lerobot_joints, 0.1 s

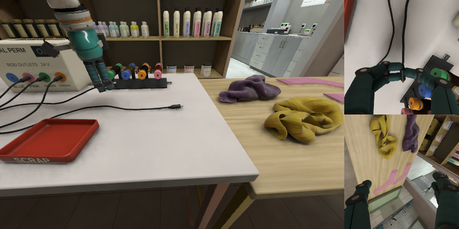R joints 1 125 22 132 -105 58 -138, 452 -339 280, 70 -15 -70, 67 49 56, 126, tips 0 -75 146, 12 74 147, -12 74 147. L joints 93 72 -93 106 83 -64 -87, 499 272 49, 20 3 -98, 78 60 18, 3, tips 0 13 129, 12 -7 130, -12 -7 131. Torso joints 475. Base. Head 11 35. Camera 194 17 194, 80 15 -58, 19 -98 0
{"right_j1.pos": 0.6, "right_j2.pos": 125.1, "right_j3.pos": 21.9, "right_j4.pos": 131.9, "right_j5.pos": -104.5, "right_j6.pos": 57.6, "right_j7.pos": -138.5, "right_grip.pos": 100, "right_thumb_x.pos": 0.0, "right_thumb_y.pos": -74.9, "right_thumb_z.pos": 145.6, "right_index_x.pos": 11.5, "right_index_y.pos": 73.6, "right_index_z.pos": 146.7, "right_middle_x.pos": -11.5, "right_middle_y.pos": 73.6, "right_middle_z.pos": 146.7, "left_j1.pos": 92.9, "left_j2.pos": 71.6, "left_j3.pos": -92.7, "left_j4.pos": 105.7, "left_j5.pos": 83.1, "left_j6.pos": -64.2, "left_j7.pos": -86.5, "left_grip.pos": 2, "left_thumb_x.pos": 0.0, "left_thumb_y.pos": 12.7, "left_thumb_z.pos": 129.3, "left_index_x.pos": 11.5, "left_index_y.pos": -6.7, "left_index_z.pos": 130.3, "left_middle_x.pos": -11.5, "left_middle_y.pos": -7.3, "left_middle_z.pos": 131.0, "t1.pos": 475.4, "forward.pos": 0.0, "left.pos": 0.0, "turn_left.pos": 0.0, "pan.pos": 10.8, "tilt.pos": 35.4}

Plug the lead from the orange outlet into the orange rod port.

{"right_j1.pos": 0.7, "right_j2.pos": 125.0, "right_j3.pos": 21.9, "right_j4.pos": 132.0, "right_j5.pos": -104.5, "right_j6.pos": 57.6, "right_j7.pos": -138.5, "right_grip.pos": 100, "right_thumb_x.pos": 0.0, "right_thumb_y.pos": -74.9, "right_thumb_z.pos": 145.6, "right_index_x.pos": 11.5, "right_index_y.pos": 73.6, "right_index_z.pos": 146.8, "right_middle_x.pos": -11.5, "right_middle_y.pos": 73.6, "right_middle_z.pos": 146.8, "left_j1.pos": 92.9, "left_j2.pos": 69.0, "left_j3.pos": -91.0, "left_j4.pos": 105.1, "left_j5.pos": 83.1, "left_j6.pos": -65.6, "left_j7.pos": -69.7, "left_grip.pos": 0, "left_thumb_x.pos": 0.0, "left_thumb_y.pos": -3.2, "left_thumb_z.pos": 119.1, "left_index_x.pos": 11.5, "left_index_y.pos": 5.3, "left_index_z.pos": 122.3, "left_middle_x.pos": -11.5, "left_middle_y.pos": 7.0, "left_middle_z.pos": 122.6, "t1.pos": 475.4, "forward.pos": 0.0, "left.pos": 0.1, "turn_left.pos": 0.0, "pan.pos": 10.8, "tilt.pos": 35.4}
